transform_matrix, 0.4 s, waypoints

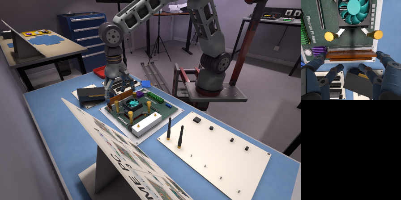R 587 -519 66, 1 0 -100, 69 -72 1, 120, tips 18 -68 145, 18 68 146, -18 28 149, -18 -28 149. Base. Camera 1159 -365 439, -81 -1 -59, -1 100 -1
matrix: 0.722 0.692 0.009 0.587 0.692 -0.722 -0.004 -0.519 0.004 0.009 -1.000 0.066; gripper: 0.120; thumb: 0.018 -0.068 0.145; index: 0.018 0.068 0.146; middle: -0.018 0.028 0.149; ring: -0.018 -0.028 0.149
base: 0.000 0.000 0.000

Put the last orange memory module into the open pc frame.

matrix: 0.722 0.691 0.013 0.587 0.692 -0.722 -0.005 -0.519 0.006 0.013 -1.000 0.064; gripper: 0.106; thumb: 0.018 -0.043 0.150; index: 0.018 0.027 0.148; middle: -0.018 0.027 0.149
